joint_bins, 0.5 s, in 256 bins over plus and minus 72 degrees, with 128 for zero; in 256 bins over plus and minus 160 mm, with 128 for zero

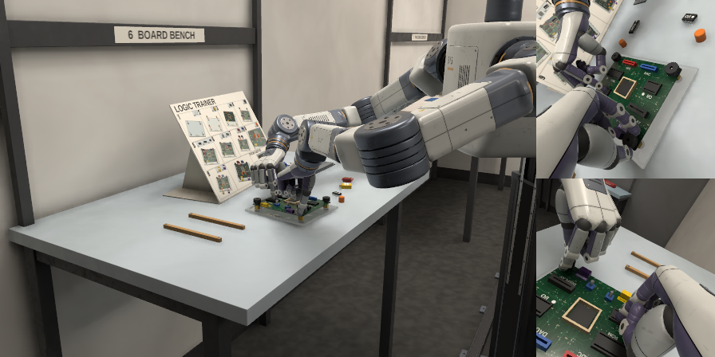R joints 36 51 -48 94 103 -49 -39, 523 -168 34, -7 37 -93, 54 80 28, 0, tips 21 44 80, 17 50 125, 6 43 75, -10 40 66, -22 39 60. L joints 71 25 -92 104 62 -49 15, 461 -59 38, 0 1 -100, -36 93 1, 0, tips 5 -35 125, 27 -55 125, 7 -45 74, -10 -41 66, -22 -39 59. Torso joints 675. Base. Camera 573 1092 433, -3 -96 -27, -100 3 0

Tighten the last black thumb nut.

128 128 128 128 128 128 128 0 128 128 128 128 128 128 128 128 128 128 128 128 128 128 128 128 128 128 128 128 128 128 38 134 140 128 121 116 129 128 128 128 128 128 128 128 128 128 128 128 128 128
